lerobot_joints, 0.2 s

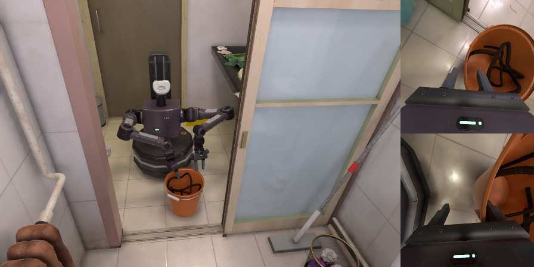R joints 103 6 -112 105 -55 2 -104, 381 86 203, 5 21 -98, 92 37 13, 87. L joints 128 65 -125 131 -71 -10 -2, 448 259 303, 40 3 -92, 41 -90 15, 46. Torso joints 31. Camera 1818 22 1556, -82 13 -56, 13 99 4
{"right_j1.pos": 102.8, "right_j2.pos": 6.4, "right_j3.pos": -112.2, "right_j4.pos": 105.3, "right_j5.pos": -55.0, "right_j6.pos": 2.0, "right_j7.pos": -104.1, "right_grip.pos": 79, "left_j1.pos": 128.2, "left_j2.pos": 65.4, "left_j3.pos": -124.5, "left_j4.pos": 131.1, "left_j5.pos": -71.3, "left_j6.pos": -9.8, "left_j7.pos": -1.9, "left_grip.pos": 42, "t1.pos": 30.6}

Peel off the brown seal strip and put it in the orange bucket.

{"right_j1.pos": 102.8, "right_j2.pos": 6.4, "right_j3.pos": -112.2, "right_j4.pos": 105.3, "right_j5.pos": -55.0, "right_j6.pos": 2.0, "right_j7.pos": -104.1, "right_grip.pos": 79, "left_j1.pos": 128.0, "left_j2.pos": 64.7, "left_j3.pos": -124.5, "left_j4.pos": 131.0, "left_j5.pos": -71.8, "left_j6.pos": -9.7, "left_j7.pos": -1.0, "left_grip.pos": 42, "t1.pos": 30.6}
